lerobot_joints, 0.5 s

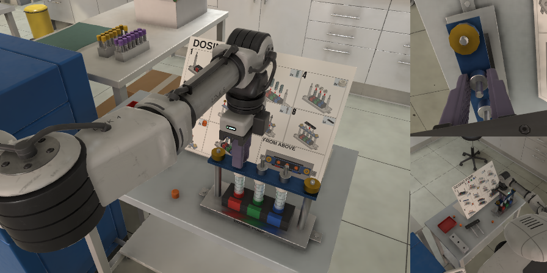R joints 90 95 -88 88 94 -93 87, 631 -405 145, -2 -1 -100, 100 3 -2, 21. Torso joints 690. Base. Camera 167 -597 579, 68 41 -61, 50 -86 -1
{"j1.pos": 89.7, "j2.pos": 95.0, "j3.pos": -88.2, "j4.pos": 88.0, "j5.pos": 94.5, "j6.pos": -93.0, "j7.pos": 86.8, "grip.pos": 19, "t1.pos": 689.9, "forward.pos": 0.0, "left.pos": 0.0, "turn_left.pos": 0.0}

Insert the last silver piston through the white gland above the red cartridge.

{"j1.pos": 89.9, "j2.pos": 94.6, "j3.pos": -88.3, "j4.pos": 88.4, "j5.pos": 93.9, "j6.pos": -92.5, "j7.pos": 87.1, "grip.pos": 30, "t1.pos": 689.8, "forward.pos": 0.0, "left.pos": 0.0, "turn_left.pos": 0.0}
